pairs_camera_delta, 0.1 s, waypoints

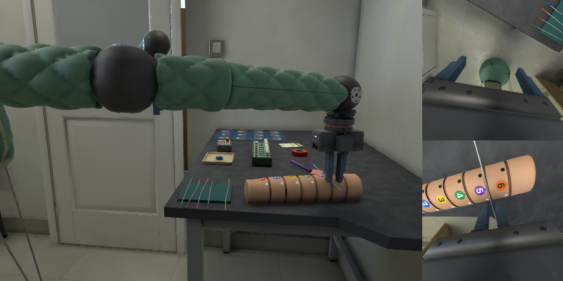R 309 93 791, 0 98 21, 100 -2 10, 16. L -176 -105 1055, 0 98 21, 6 21 -97, 110. Camera 1112, 0 -98 -21

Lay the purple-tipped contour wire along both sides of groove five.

R: position x=-1 y=+0 z=+0 rotation rx=+0.3 ry=-0.8 rz=+0.1 | L: position x=+0 y=+0 z=+0 rotation rx=+0.1 ry=+0.0 rz=-0.1
